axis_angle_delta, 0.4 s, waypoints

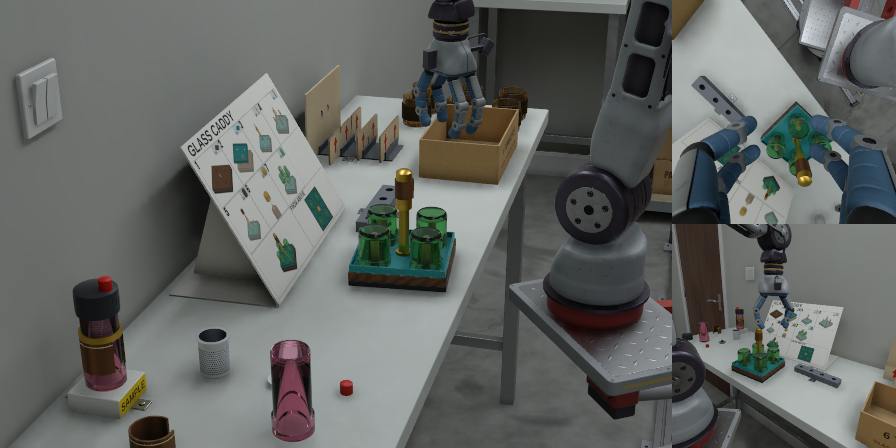R 492 -223 1051, 1 0 -100, -27 96 0, 58, tips 19 -37 147, 18 37 146, -18 37 146, -18 -37 146. Base. Camera 1241 1463 1672, -28 -87 -40, -95 31 -2

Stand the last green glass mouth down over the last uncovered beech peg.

done
